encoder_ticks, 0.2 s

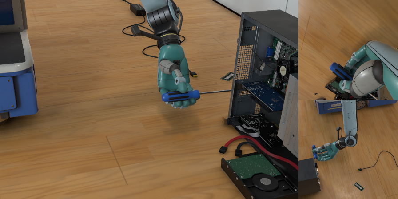R joints -93 108 21 20 -62 60 -42, 435 619 92, 100 0 -5, -5 -8 -100, 18, tips 18 38 148, 25 75 149, 4 73 149, -15 72 144, -33 70 130. Camera 1283 236 573, -83 29 -47, 32 95 3
985,3280,2291,2276,1339,2728,1574,18,18,38,148,25,75,149,4,73,149,-15,72,144,-33,70,130

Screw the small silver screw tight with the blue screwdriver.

995,3229,2332,2310,1327,2691,1564,3,16,57,142,24,63,145,5,65,146,-15,71,144,-33,70,130
